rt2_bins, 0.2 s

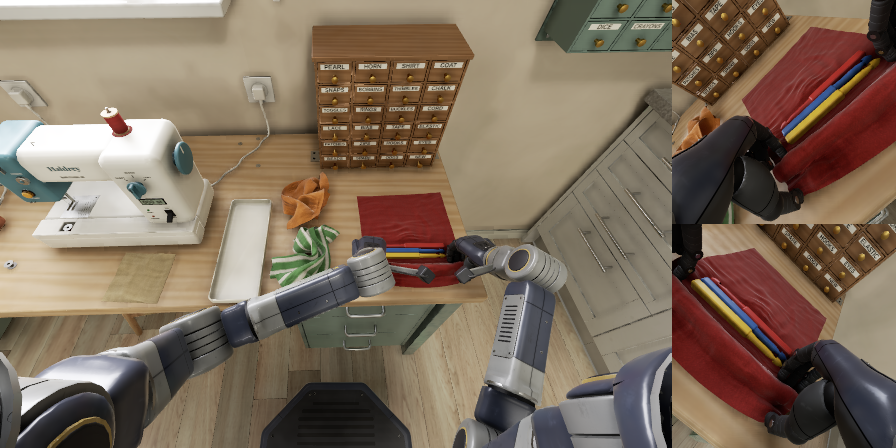R 434 -299 242, -1 0 -100, 98 19 -1, 41, tips 15 18 124, 21 75 125, 4 74 125, -12 74 122, -28 76 110. L 434 -91 242, 0 0 -100, -99 15 0, 27, tips 15 -18 124, 15 -76 125, 7 -44 74, -10 -40 66, -21 -40 59. Base. Head 0 55. Camera 103 0 904, 57 0 -82, 0 -100 0

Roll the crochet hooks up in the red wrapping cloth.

0 128 128 128 128 128 128 196 129 138 126 128 122 127 128 125 127 128 127 128 128 127 128 128 128 128 128 128 128 244 128 117 126 129 138 126 128 128 125 128 128 126 128 128 126 128 128 128 128 128
